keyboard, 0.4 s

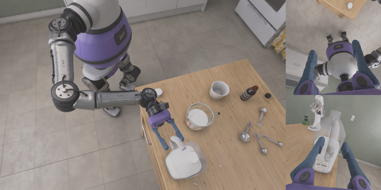R 108 640 138, 44 -4 -90, -90 0 -44, 50. L 53 331 676, 0 100 0, -49 0 -87, 100. Camera 814, -1 88 47, 100 1 0

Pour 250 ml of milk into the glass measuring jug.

R> a15 r5 w31 i3 j2
